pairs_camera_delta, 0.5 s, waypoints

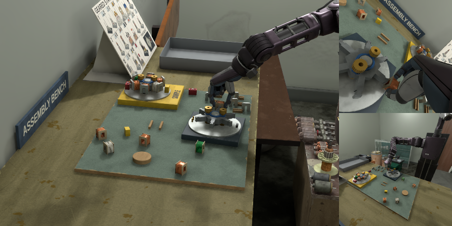R 145 -26 1628, -2 90 43, -97 -13 22, 10, tips 13 23 104, 13 55 105, 6 38 53, -9 35 47, -18 35 43. Base. Camera 734, 3 -90 -43

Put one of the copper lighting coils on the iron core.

position x=+0 y=+2 z=-1 rotation rx=+0.3 ry=-0.5 rz=+1.1 grip=-10 thumb thumb_x=+2 thumb_y=+14 thumb_z=-4 index index_x=+2 index_y=-12 index_z=-4 middle middle_x=+0 middle_y=+0 middle_z=+0 ring ring_x=+0 ring_y=+0 ring_z=+0 little little_x=+1 little_y=-1 little_z=+1 | base forward=+0 left=+0 turn_left=+0.0
